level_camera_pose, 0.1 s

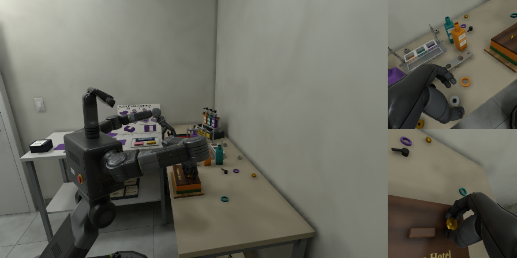R -25 634 1051, 1 100 1, 96 0 -27, 16, tips 10 31 124, 26 61 125, 5 63 125, -10 43 56, -22 42 51. L -189 576 1451, -7 94 -34, -100 -7 1, 50, tips 15 -14 125, 24 -79 125, 6 -79 125, -10 -40 66, -21 -39 60. Base. Camera 719, 0 32 95, 100 0 0
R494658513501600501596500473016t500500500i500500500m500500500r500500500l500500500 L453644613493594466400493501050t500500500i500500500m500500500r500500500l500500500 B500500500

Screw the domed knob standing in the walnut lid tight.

R494658512500600500582500442001t512535484i495482492m500484493 L453644613493594466400493501049r500500499
